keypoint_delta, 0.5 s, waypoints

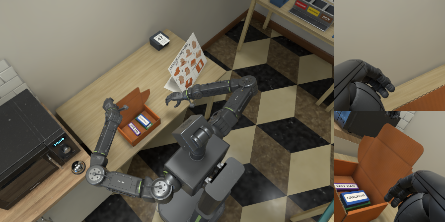R -1 1455 850, -36 92 -11, -92 -34 18, 40, tips 12 13 105, 18 66 105, 3 66 105, -10 66 102, -23 67 92. L -328 1315 778, 13 87 47, 67 27 -69, 35, tips 13 -15 104, 17 -63 105, 3 -63 105, -11 -64 102, -23 -65 92. Base. Camera 2437, -2 87 48, 100 2 0

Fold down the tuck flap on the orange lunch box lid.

R500500500505501499496498501t500500500r500500500l500500500 L505530517492497507507503492t500494499i500504499m500502500r500503500l500502500 B500500500
